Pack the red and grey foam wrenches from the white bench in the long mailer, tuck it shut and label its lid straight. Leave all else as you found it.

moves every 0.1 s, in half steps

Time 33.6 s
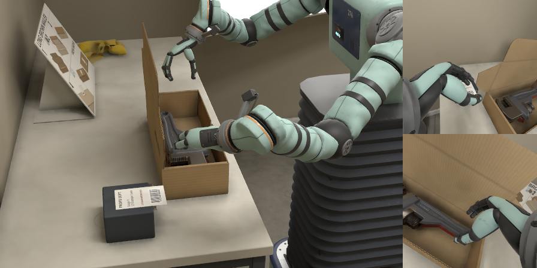C529 R486658621506593463402500482050t513504605i518567605m504567605e542651698 L499645501486560579598500518035t513484604i518437605m504437605e575651516

R489480620470500494500t500499500i500499500 L469496506509498502500
R485478619468500492500t501507500i500492499m500495499e553506575 L471494508509498502500
R476476617464500493500t500501500i500499500m500499500e548506556 L473494507509498502500
R458474608460500492500t500503500i500501500e531504533 L477494507507498503500
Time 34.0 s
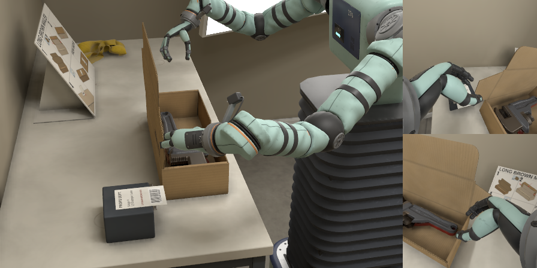C529 R482653646511580441402500481039t513511605i518562605m504563605e553653716 L492645502485554583598500518036t513485605i518436605m504436605e570647517

R442470599456500492500t500503499m500502500e508498509 L479494506506500501500
R431470583454502493500t500503500e484492489 L481496506506500501500
R426474561458502492500t500502500e462486473 L482496503504498501500
R429480520470500494500 L484496503504498501500
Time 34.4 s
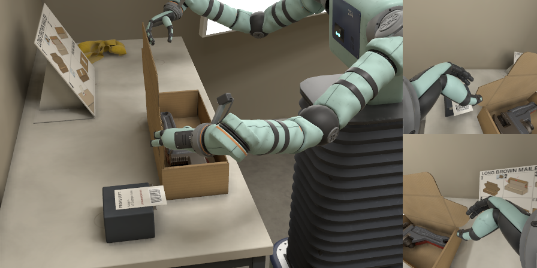C529 R467646664516555418402500481039t513513605i518565605m504565605e551651715 L487644504484550585598500518036t513485605i518436605m504436605e567644518

R436486484485502497500 L488494502505500503500
R449488471492502500500 L492496502504500501500
R466492474496502501500 L494496501
R485494485
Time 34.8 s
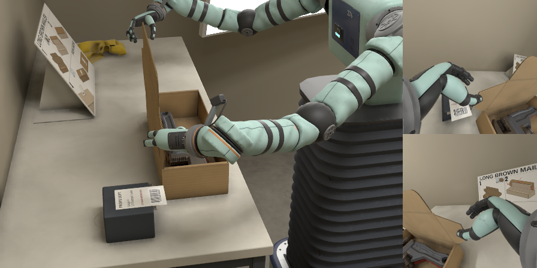C529 R455644660516547413402500481039t513513605i518565605m504565605e542646706 L484644504484547587598500518036t513485605i518436605m504436605e566642518

hold
hold
hold
hold
hold
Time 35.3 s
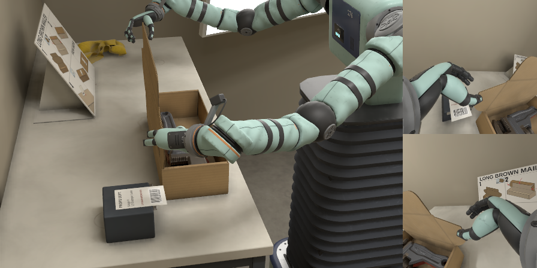C529 R455644660516547413402500482039t513513605i518565605m504565605e541646706 L484644504484547587598500518036t513485605i518436605m504436605e566642518

R502498498
hold
hold
R504496499
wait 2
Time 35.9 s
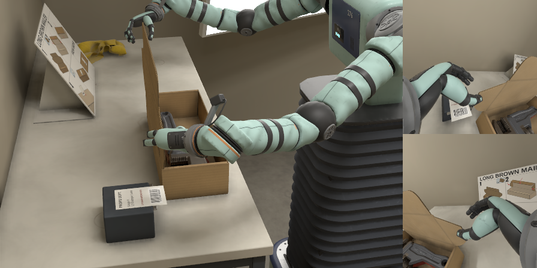C529 R455644659516547413402500482039t513513605i518565605m504565605e541646706 L484644504484547587598500518036t513485605i518436605m504436605e566642518

R504504487t500505500i500495500m500495500 L501504514t500495500i500505500m500505500
R507510474 L499510527
R508512470t500505500i500495500m500495500 L498512531t500495500i500505500m500505500
R509512472t500501500i500499500m499500500 L496512533t500492498i500505499m500503499
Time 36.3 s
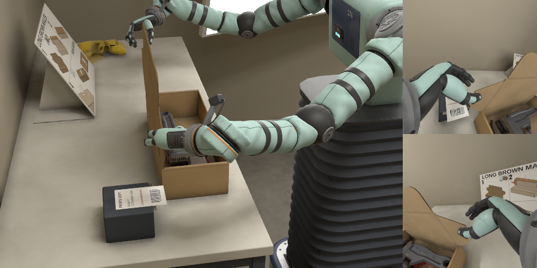C529 R456646655516547413402500482030t513518605i518560605m504561605e542648704 L483646509484548586598500518027t513481605i518441605m504441605e566645521

R508514470t500509498i500494499m500497499 L496512533t500499500i500501500m500501500
R508514470t500502500i500498500m500498500 L498514531t500495499i500504499m500502499
R507510474t500504500i500496500m500496500 L499512527t501486496i500510497m500506498e496512523
R506508480t500502501i500497501m500496501 L500508522t500498500i500503500m500504500
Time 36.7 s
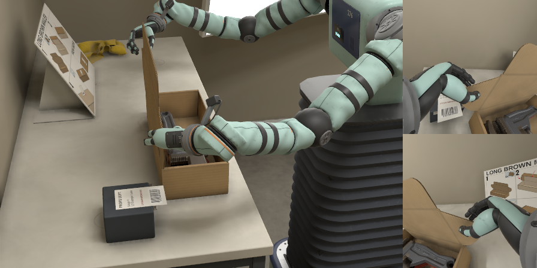C529 R457650648516547413402500482023t513522604i518557605m503558605e543651702 L482650515484548586598500519015t513473603i518447604m504445604e566650526

R506502489t500504500i500496500m500496500 L501502514t500500501i500501501m500503501
Rt500504500i500495500m500495500 Lt499503502i500499502m500502501
Rt500505500i500494500m500495500 Li500502501m500504501
Rt500505500i500495500m500495500 Lt500497500i500504500m500504500
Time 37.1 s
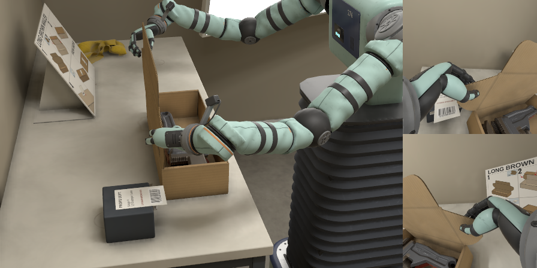C529 R457650647516547413402500482013t513526605i518551605m503552605e543652701 L481650517484547587598500519012t513473604i518448605m504449605e566651527

Rt499505500i500494500m500495500 Lt500497500i500505500m500505500
Rt499505500i500494500m500495500 Lt500497501i500505500m500505500
Rt500505500i500494500m500495500 Lt500497501i500505500m500505500
Rt500505500i500495499m500495500 Lt500496500i500506500m500505500
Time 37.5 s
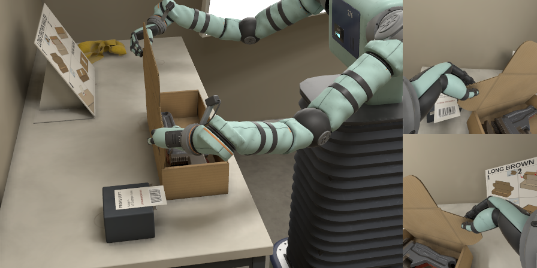C529 R457650647516547413402500482001t512532605i518545606m503546605e543652701 L481650517484547587598500518003t513470605i518454606m504454606e566651527

Rt501506498i499494498m500498499 Lt500494500m500504500
Rt502519492i498486494m500495497 Lt500492498i500505498m500503499
Rt504531482i498479488m501491494 Lt502479491i499513494m500506496
R502498500t505533480i499476487m501490494 Lt504468481i498520488m501511493
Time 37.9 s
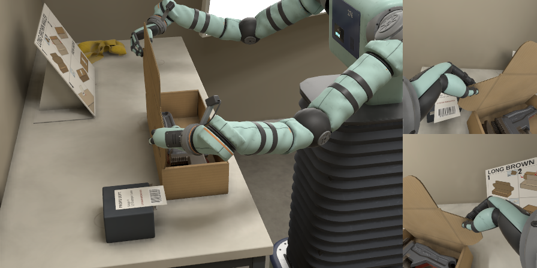C529 R457650647516547413402500482000t512534605i515544606m503545605e543652701 L482650517484547587598500518000t513468605i518457606m503456606e566651527

Rt506533480i500475486m501489494 Lt505466479i496521487m501512492
Lt505466480i495522488m500513493
Li497522487
Rt504533480
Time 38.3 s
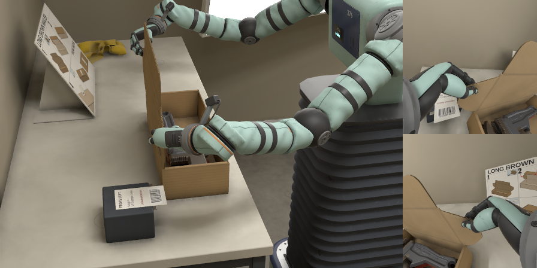C529 R457651647516547413402500482000t514534604i518543606m507544604e543652701 L481650517484547587598500518000t513466604i518457605m504456605e566651527

R510496500500506500500 L511496502500494502500
R525496501500520500500 L524496508500480500500
R536496499500532500500 L534498516500468500500
R544498493500536500500i497477487m497489494e552544516 L539498521502464500500e549568541
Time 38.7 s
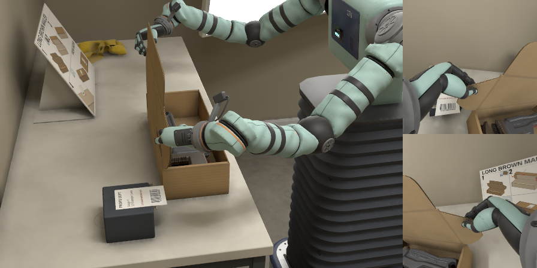C529 R459651647507548412400500493000t513534604i518543606m507544605e550657705 L484650518475548584596500529000t512466604i518458605m504456605e571659532

R548498484498538500500e551548502 L538498527502462500500e559564531
R548500476498538500500e548548486 L535500534502462502500e567560528
R547502468498538500500e544550465 L531502543502462502500e565552530
R544504465498538500500 L528504548500462500500e561544533
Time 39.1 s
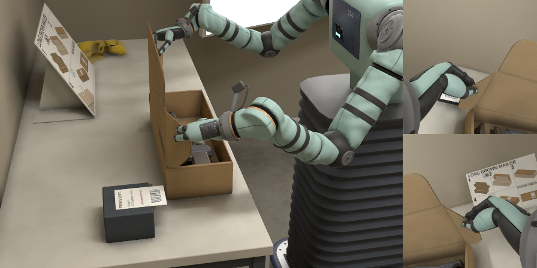C529 R469651646477548415404500526000t514534604i518544606m507544605e561667704 L492651523447548570580500560000t513467604i518457605m504457605e586672538

R541508461498538500500 L526508550500464500500t504466480i498524487m501511494e556538534
R541512457498536500500 L525512552502464502500e552532539
R542518455500534498500 L523518555502466500500e546528546
R540522453500532498500t503533480i497473485e543534418 L521524555504470499500e541522553
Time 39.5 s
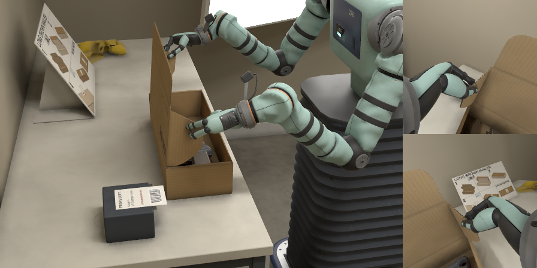C529 R478652641451547427417499555000t515534604i518546607m508547605e571678688 L499652530427547550557502582000t514465604i517452607m500455606e598680547

R538528454498530498500e539524441 L520530551504472499500e539518553
R535534459497526496500e536516464 L517536546502476498500e540516547
R530540466499520496500e531512482 L516542540504480497500e541512535
R527546472499516496500e527510495 L517546533504482497500e543510522
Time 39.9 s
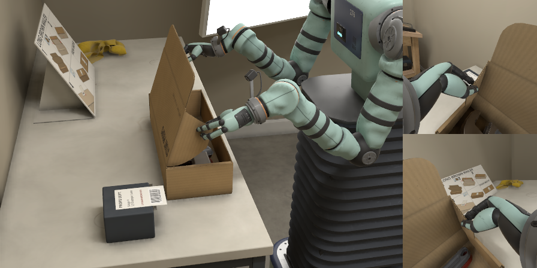C529 R486658637433546442434498575001t516534604i518548607m508548606e580682678 L505658537417546530535502594000t516465604i518450607m500454607e607683558

R524548479499512496500e525506505 L515548526504486497500e543508510
R520550486499512496500e521504514 L513550516504488497500e540506498
R517550493497510496500e514502522 L512550510504490497500e537504489
R514550499497510496500e516504519 L513550506504490497500e534504485
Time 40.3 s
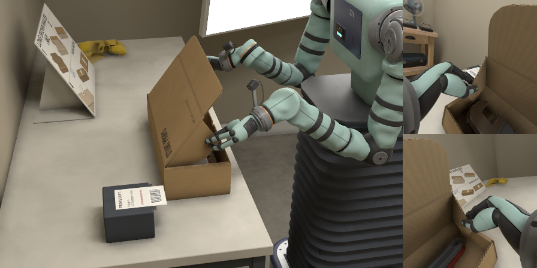C529 R491667636425546452445499584000t516535604i518547607m508546606e585683680 L509667539413546518521501598000t516463603i518451607m501456606e616685560

R513546506499510496500e520504508 L512546500504490497500e529502482
R509542506499508496500i497473485m497489494e521504502 L509544496502492498500e522500477
R505532505500506498500t501518492i498486494m498494497 L506532497502494498500t503468480e515500481
Rt501501500i500501500m500501500 L502516498
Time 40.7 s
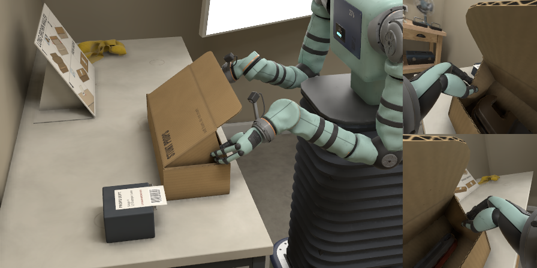C529 R493675638422546457452500588000t515534604i518545606m508545605e590684681 L511675538412546511513501599000t515465604i518453607m501457606e621685557

Rt501500500i501502500m500502500 L500504500
Rt501499499i501503500m501502500 L500504500
Rt500498499i500503500m501502500
Rt499497500i500503500m501503500 Li498526486m503510494
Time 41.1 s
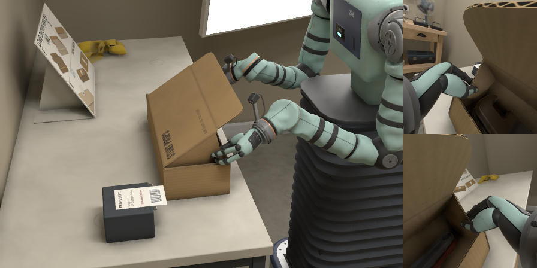C529 R493677638422546458452500588003t517533604i518548606m508548606e590684681 L512676538412546511513500599000t515465604i518453607m501457605e621685556

Rt498491501i500510499m499508500
Rt497490501i500513499m498509500
Ri499511498
Ri500503500m497502500
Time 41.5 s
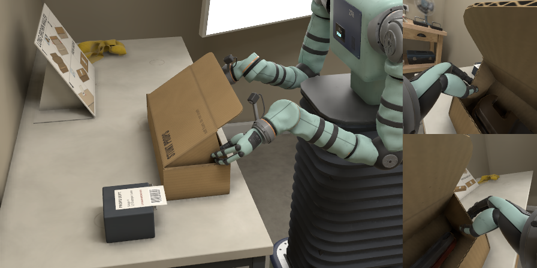C529 R492677638422547458452500588023t514523605i518560605m506557606e590684681 L512676538412546511513500599000t515465604i518454606m501458605e621685556

Rt499498500
Ri500497501
Ri500498500
R502494500m499500499 Lt504467480m503509495
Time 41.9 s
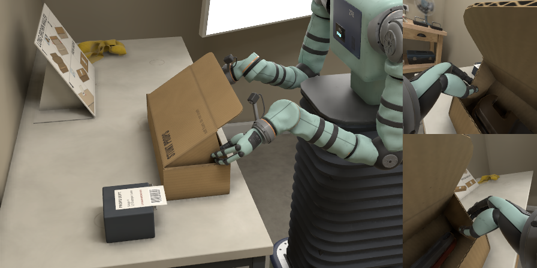C529 R492677638422547458452500588024t513522605i518558606m504558606e590684681 L512676538412546511513500599000t515465604i518454606m501458605e621685556

R502492500
R500488500 Lt504467479
R500490500 Li498525487m500511493
hold
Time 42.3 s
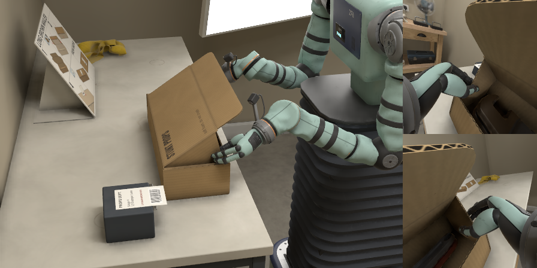C529 R492675638422547457452500588024t513522605i518558605m504558605e589684680 L512676538412547511513500599000t518465604i518454606m505456606e622685556

R502496502
Li498524487m498513492
hold
R507496503t499496500i500503500m500503501
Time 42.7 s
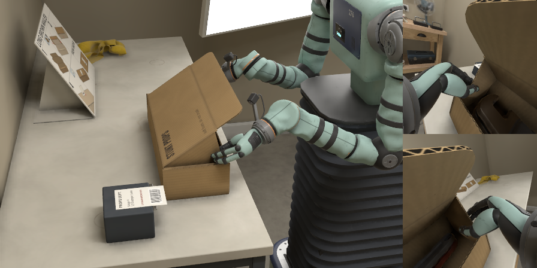C529 R493675638422547458452500588024t513522605i518558605m504558605e590684680 L512676538412547511513500599000t517465604i518454606m504457605e621685556

R524488508t499491500i500509500m500509501 Lm500510494
R536482517500496500500t500486500i500514500m500514500
R528484527498484500500t500483500i500517500m500517500e517498554 Lm502507496
R510486533498470502500t500482500i500517500m500517500e502486591 Lm503506497
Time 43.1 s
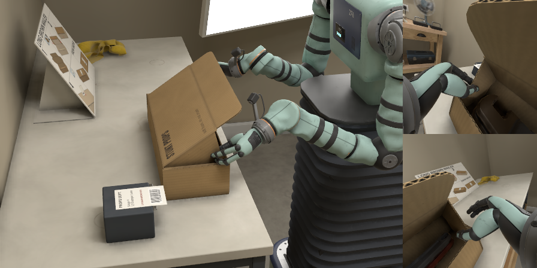C529 R498672641425546453447500585051t513508605i518572606m504572605e594684686 L512676538412546511513500599000t517465604i517454606m502458604e621685556

R496488540498458502500t500482499i500514500m500517500e488468625
R488488543496450503500t500482496i500516496m500517497e478442649 Lt502466478m501509496
R485488546496446503500t500484493i500515493m500516494
R480488543496444501500t500489494i500511494
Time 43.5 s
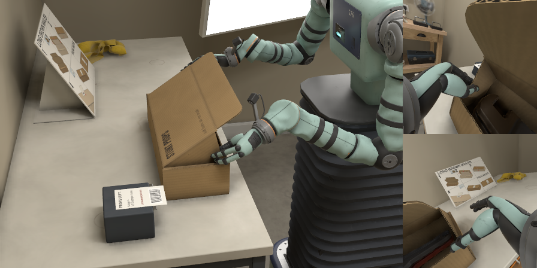C529 R496670650445544429421500561081t513486602i518591604m503593603e590673716 L512676538412547511513500599000t517464604i518454606m503457605e621685556

R463490532491446494500i500507495
R447490521487452486500t501497499
R443492513489464484500t500499500
R446492506490474482500
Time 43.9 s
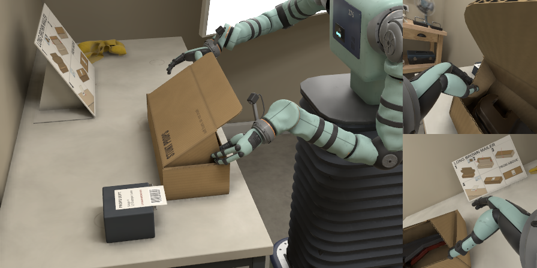C529 R487669654477540411405511529081t513480599i518597599m503598600e574647736 L512676538412547511513500599000t517464604i517454606m503457605e621685556

R451494497490476482500i500501500
R458496492491478483500
R467498496493484487500
R468494512496494493500
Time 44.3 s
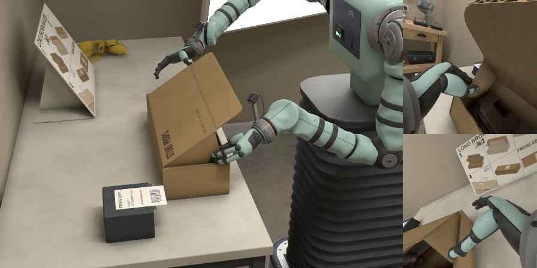C529 R480669652496535406404523513081t513480599i518598599m503599600e553618734 L512676538412547511513500599000t517464604i517454606m503457605e622685556

R471492516499496494500
R479494506498492492500 Li498524488m501508496
R480496502498490492500
R480498502498490492500
